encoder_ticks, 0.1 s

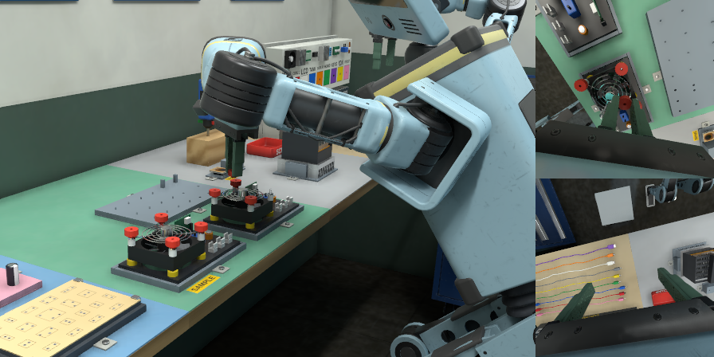R joints 45 126 3 102 128 -96 12, 376 -480 273, 0 0 -100, 0 100 0, 110. L joints 149 52 -104 119 -74 88 120, 450 227 113, 1 0 -100, 82 -58 1, 20. Torso joints 296. Base. Camera -185 1335 470, 43 -86 -28, -89 -46 4
2560,3482,2087,3212,3506,954,2185,110,3748,2634,867,3403,1205,3048,3416,20,296,0,0,2048

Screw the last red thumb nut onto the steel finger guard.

2560,3482,2087,3213,3506,954,2185,110,3769,2628,877,3511,1233,3033,3679,0,296,0,0,2048
